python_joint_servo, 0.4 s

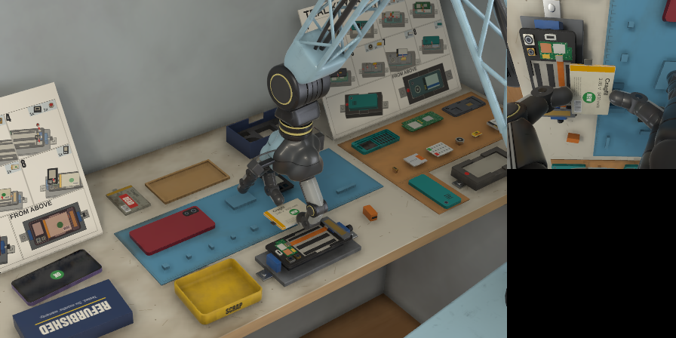R joints -6 26 -4 124 4 30 5, 592 26 914, 2 1 -100, 99 -10 1, 49, tips 0 -38 159, 30 110 168, 0 35 161, -30 111 168. Torso joints 497. Camera -302 940 1872, 61 -56 -56, -67 -74 1
arm.servo_j([-0.104, 0.456, -0.068, 2.157, 0.071, 0.516, 0.085])
arm.gripper.move(0.049)
arm.move_thumb(0.000, -0.038, 0.159)
arm.move_index(0.030, 0.110, 0.168)
arm.move_middle(0.000, 0.035, 0.161)
arm.move_ring(-0.030, 0.111, 0.168)
torso.move(0.497)

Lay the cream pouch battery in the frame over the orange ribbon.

arm.servo_j([-0.110, 0.411, -0.063, 2.298, 0.074, 0.429, 0.089])
arm.gripper.move(0.034)
arm.move_thumb(0.000, -0.035, 0.158)
arm.move_middle(0.000, 0.030, 0.160)
